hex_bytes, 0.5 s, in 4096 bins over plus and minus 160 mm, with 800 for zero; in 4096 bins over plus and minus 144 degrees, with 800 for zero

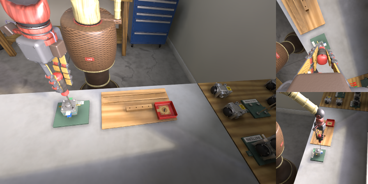R -216 354 296, -3 100 0, -17 -1 -98, 30. Camera 601, 10 77 63, 99 -13 0

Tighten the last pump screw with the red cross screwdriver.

7F58208018107FBB8DD64
